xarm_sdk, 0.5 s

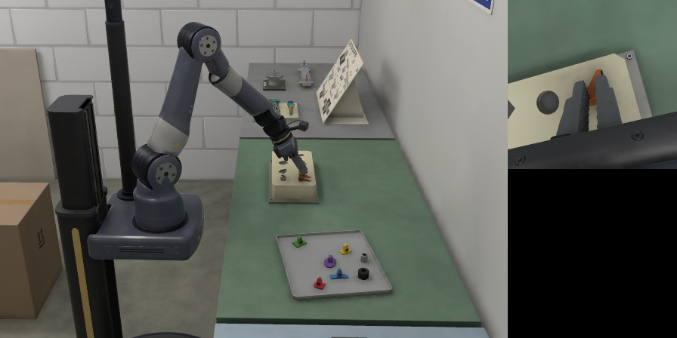R 483 226 93, 53 0 -85, 1 -100 1, 11. Base. Camera 400 -1549 930, -4 90 -43, 100 4 0
arm.set_servo_cartesian([483.2, 226.2, 93.0, 179.4, -32.0, 1.2])
arm.set_gripper_position(83)
base.move(0.0, 0.0, 0.0)

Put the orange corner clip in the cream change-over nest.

arm.set_servo_cartesian([483.3, 224.7, 87.8, 179.6, -32.0, 1.1])
arm.set_gripper_position(0)
